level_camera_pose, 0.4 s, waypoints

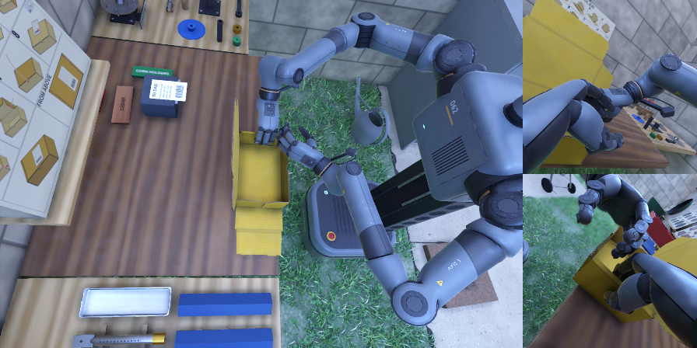R 144 826 490, -10 99 -6, 7 -5 -100, 3, tips 16 48 121, 25 68 124, 6 67 123, -14 66 120. L 226 749 474, -20 26 95, 96 26 13, 40, tips 17 -18 123, 26 -75 125, 6 -75 124, -15 -75 121. Base. Camera 1636, 15 91 38, 99 -16 0
R536706372490599494507495400003t500500500i500500500m500500500r500500500 L556687369480526595596526513040t500500500i500500500m500500500r500500500 B500500500

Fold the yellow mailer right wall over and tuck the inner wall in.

R536706372490599494507495400000t503520490i499485495m500493497r500496499 L556694371479526594596526514040t500499500i500499500
